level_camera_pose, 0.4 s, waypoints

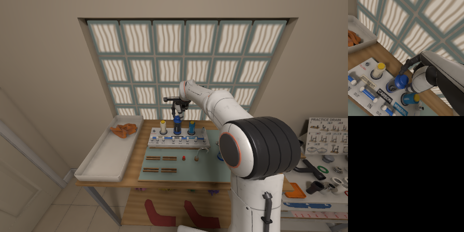R 27 496 682, -1 100 0, -15 0 99, 6, tips -1 47 176, 44 86 178, 9 63 99, -14 58 89, -31 57 79. Base. Camera 697, 0 58 81, 100 0 0
R507624421499600500485500599006t500500500i500500500m500500500r500500500l500500500 B500500500

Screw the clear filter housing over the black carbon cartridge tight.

R507624420500600500485500599000t510506499i492493498l501501499 B501501500
